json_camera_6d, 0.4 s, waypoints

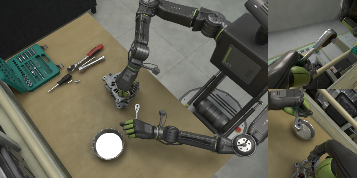R -27 17 1209, 0 48 88, -63 68 -37, 20, tips 15 29 124, 23 65 126, 6 64 126, -10 40 66, -21 39 59. L -57 172 1106, -94 20 29, 35 51 79, 0, tips 26 -67 106, 21 -44 62, 5 -40 64, -10 -36 59, -18 -33 50. Camera 1968, -1 -47 -88
{"right": {"position": [-0.027, 0.017, 1.209], "rotation": [0.778, 0.552, -0.300, -0.628, 0.683, -0.372], "gripper": 0.020, "thumb": [0.015, 0.029, 0.124], "index": [0.023, 0.065, 0.126], "middle": [0.006, 0.064, 0.126], "ring": [-0.010, 0.040, 0.066], "little": [-0.021, 0.039, 0.059]}, "left": {"position": [-0.057, 0.172, 1.106], "rotation": [-0.009, -0.840, 0.543, 0.349, 0.506, 0.789], "gripper": 0.000, "thumb": [0.026, -0.067, 0.106], "index": [0.021, -0.044, 0.062], "middle": [0.005, -0.040, 0.064], "ring": [-0.010, -0.036, 0.059], "little": [-0.018, -0.033, 0.050]}}

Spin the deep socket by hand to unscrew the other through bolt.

{"right": {"position": [-0.028, 0.018, 1.209], "rotation": [0.064, 0.874, -0.481, -0.998, 0.053, -0.036], "gripper": 0.019, "thumb": [0.015, 0.030, 0.124], "index": [0.023, 0.065, 0.126], "middle": [0.006, 0.064, 0.126], "ring": [-0.010, 0.040, 0.065], "little": [-0.021, 0.039, 0.059]}, "left": {"position": [-0.057, 0.172, 1.105], "rotation": [-0.008, -0.841, 0.541, 0.352, 0.504, 0.789], "gripper": 0.000, "thumb": [0.027, -0.084, 0.091], "index": [0.020, -0.040, 0.062], "middle": [0.005, -0.040, 0.063], "ring": [-0.012, -0.038, 0.057], "little": [-0.016, -0.036, 0.049]}}
